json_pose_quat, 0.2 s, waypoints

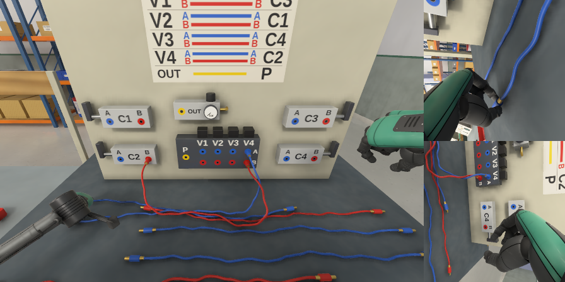R 431 -336 301, 37 -49 -79, 80 60 0, 11, tips 15 29 125, 16 65 125, 6 44 74, -10 40 66, -21 39 59. L 519 437 18, -5 61 -79, -99 -11 -2, 0, tips 13 -37 124, 16 -60 126, 7 -45 63, -10 -43 56, -22 -42 51. Base. Head 0 22. Camera 139 0 500, 89 0 -46, 0 -100 0
{"right": {"position": [0.431, -0.336, 0.301], "rotation": [0.288, 0.421, 0.848, -0.145], "gripper": 0.011, "thumb": [0.015, 0.029, 0.125], "index": [0.016, 0.065, 0.125], "middle": [0.006, 0.044, 0.074], "ring": [-0.010, 0.040, 0.066], "little": [-0.021, 0.039, 0.059]}, "left": {"position": [0.519, 0.437, 0.018], "rotation": [0.223, -0.708, 0.628, 0.236], "gripper": 0.000, "thumb": [0.013, -0.037, 0.124], "index": [0.016, -0.060, 0.126], "middle": [0.007, -0.045, 0.063], "ring": [-0.010, -0.043, 0.056], "little": [-0.022, -0.042, 0.051]}, "base": [0.000, 0.000, 0.000], "head": [0.002, 0.383]}

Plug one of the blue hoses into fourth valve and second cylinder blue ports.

{"right": {"position": [0.430, -0.336, 0.301], "index": [0.015, 0.065, 0.125], "ring": [-0.010, 0.041, 0.066], "little": [-0.022, 0.039, 0.060]}, "left": {"position": [0.520, 0.437, 0.034], "rotation": [0.230, -0.688, 0.649, 0.229], "thumb": [0.017, -0.058, 0.116], "index": [0.019, -0.038, 0.117], "ring": [-0.011, -0.043, 0.056], "little": [-0.022, -0.042, 0.050]}}
